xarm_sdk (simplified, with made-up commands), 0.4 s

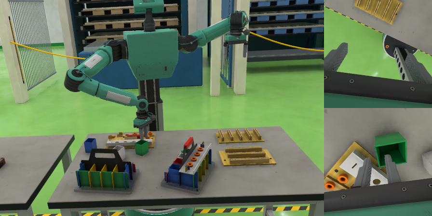R 423 -145 94, 0 -1 -100, 64 -77 0, 26. L 377 438 500, 0 0 -100, 0 -100 0, 110. Base. Camera 1919 -369 815, -92 21 -34, 24 97 -5
right.set_servo_cartesian([422.6, -145.3, 93.7, 179.7, 0.3, 39.9])
right.set_gripper_position(200)
left.set_servo_cartesian([377.0, 438.5, 500.2, 179.9, 0.1, 0.0])
left.set_gripper_position(850)
base.move(0.0, 0.0, 0.0)

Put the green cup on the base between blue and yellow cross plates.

right.set_servo_cartesian([422.9, -144.3, 68.1, 179.7, 0.3, 39.9])
left.set_servo_cartesian([377.0, 438.5, 500.3, 179.9, 0.1, 0.0])
